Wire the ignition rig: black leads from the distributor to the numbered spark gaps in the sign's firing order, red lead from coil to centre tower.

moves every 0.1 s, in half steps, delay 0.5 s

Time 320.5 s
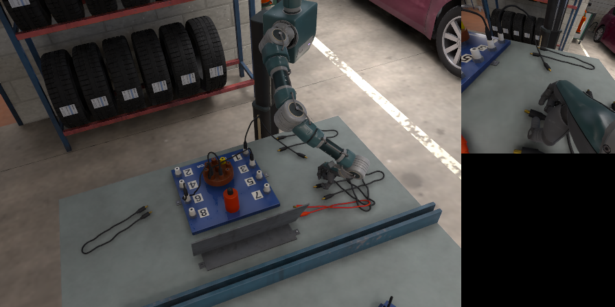C543 R568818541457590493483500599015t517526606i517567608m506544575r490540566l478539559e536733552

R501526504
R501522504
R500512506
R496506507
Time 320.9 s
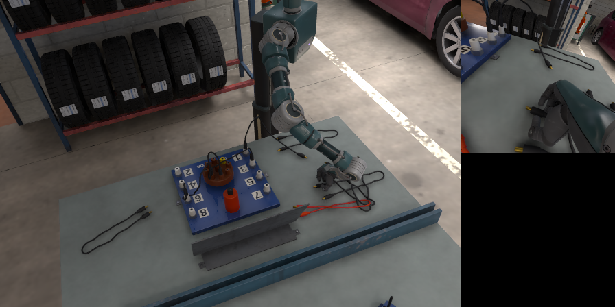C543 R568821540465593494482500598012t517527606i517566607m506544574r490540566l479539559e534734552

R496504507500500500500
Rr500500501
R497504505
Rt500502500i500498500
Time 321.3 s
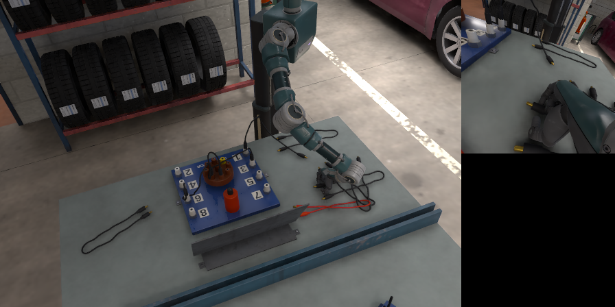C543 R568826541466594494482500598013t517527606i517567607m506544573r490540566l479539559e535736553

Rt500504500i500495500
hold
Rt500504500i500495500
Ri500501500
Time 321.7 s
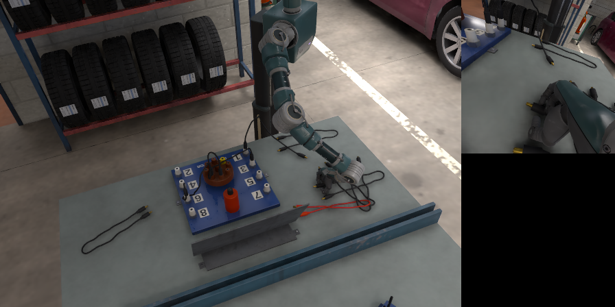C543 R568826541467594494482500598013t517527606i517567607m506543572r490540566l479539559e535737553

Ri500501500
Rt500502500
Rt500502500
Rt500503500
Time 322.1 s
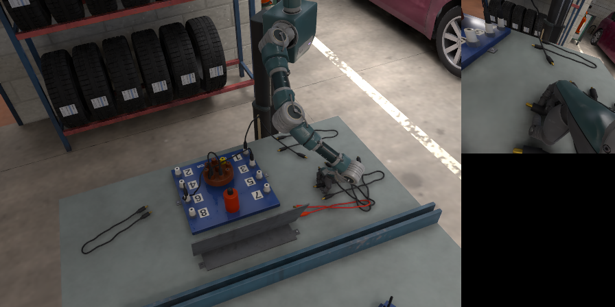C543 R568826542467594494482500598008t517531606i518563608m507543572r490540566l479539559e535737553

Rt501500500
Rt501504497i501493497m500500501r500500498l500500499
Rt501511494i502487494m500500498r500500497l500500497
R497502503t502516491i503483491m500500497
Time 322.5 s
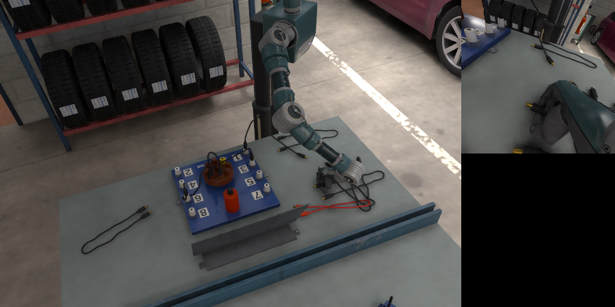C543 R568826542467594494482500598005t517533606i518564608m507543572r490540566l479539559e535737553

R499494502m500500497r500500497
R499486502t502516491m500500497r500500497l501501498
R499472502m500500497l501501498
R499462504t502516491m500500497r500500497l501501498
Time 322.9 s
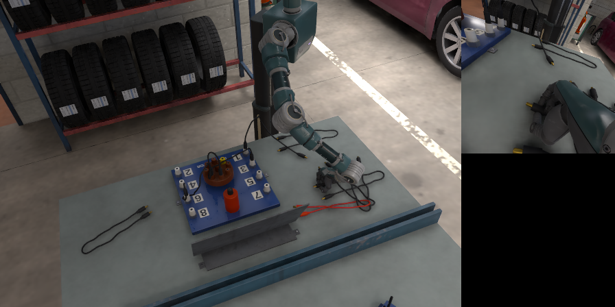C543 R568826542467594494482500598003t518534606i518562607m507543571r490540566l479539559e535737553

R499450502m500500497r500500497l500500498
R499444502e482468486
R499444502m500501498r500501497l500500498
R499452504
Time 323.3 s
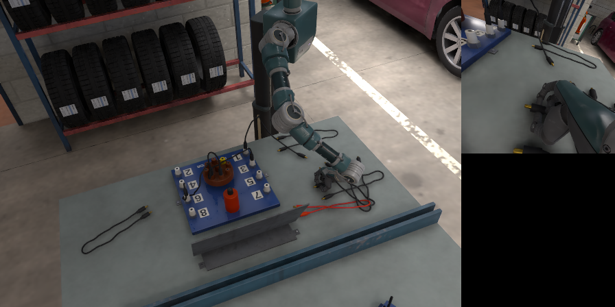C543 R568825541466594494482500598001t517536605i523560607m507544567r490540562l479540556e534736553

R499470504
Ri498485492m500501499r500501499l500501499
hold
hold
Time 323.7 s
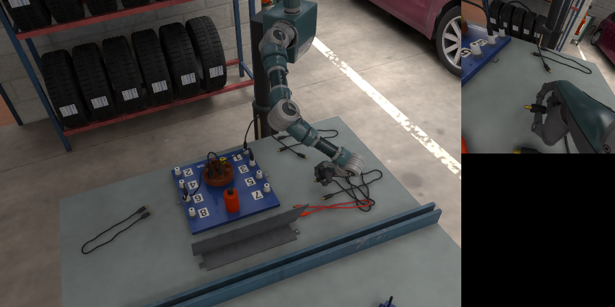C543 R568815541466594494482500598001t516536605i523560607m507544564r490540559l479540553e530731550

Rr499501499l500501499
R499498502
R499496502
R499484502
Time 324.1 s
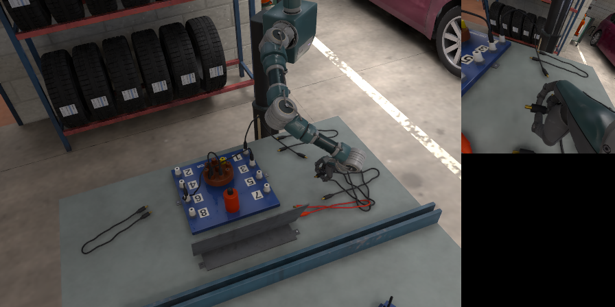C543 R567810542466594494482500598001t516536605i521560607m507545563r490541557l478541552e527728549

R500466502
R500446502
R499434502
R497434505
